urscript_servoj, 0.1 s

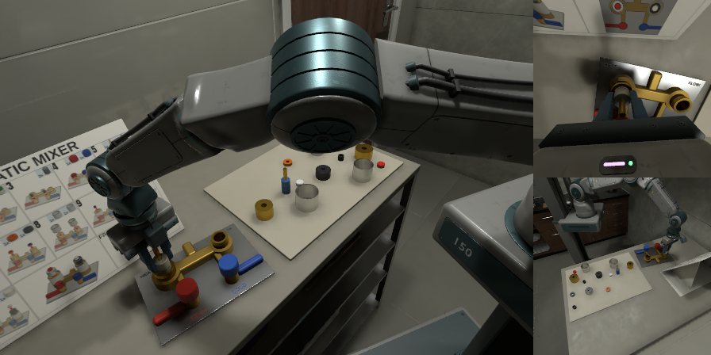R joints 13 70 -30 59 34 58 14, 660 -304 74, 1 0 -100, -84 -54 -1, 28. Torso joints 605. Base. Camera 542 142 571, -21 -76 -62, -94 32 -8
servoj([0.2275, 1.2265, -0.5308, 1.0274, 0.5983, 1.0166, 0.2395])
rq_move(189)
set_torso([0.605])
set_base([0.000, 0.000, 0.0000])

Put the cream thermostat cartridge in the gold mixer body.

servoj([0.2302, 1.2437, -0.5248, 1.0233, 0.6012, 1.0004, 0.2391])
rq_move(255)
set_base([0.000, 0.000, -0.0001])
